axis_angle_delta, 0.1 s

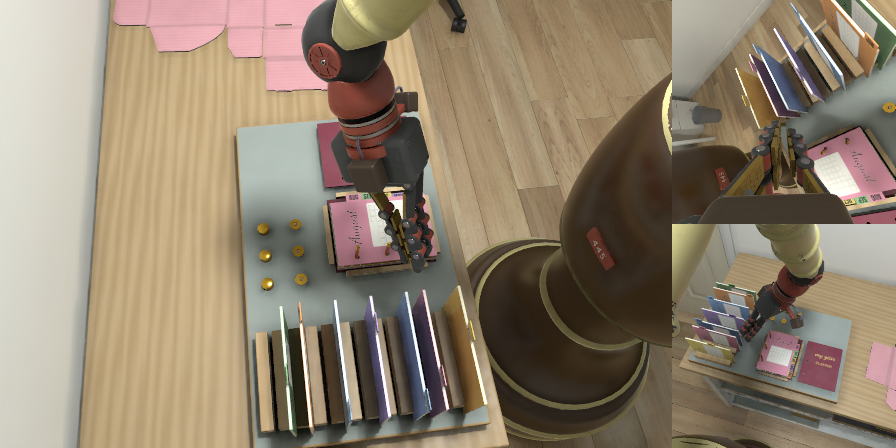R 490 -50 924, -18 52 -84, 71 -52 -48, 8. Base. Camera 670 167 1555, -14 -40 -91, -95 30 1

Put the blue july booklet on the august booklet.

position: 0.6 2.4 0.9; rotation: -0.61 -0.42 0.67 9.7; gripper: 0.9
base: 0.0 0.0 0.0
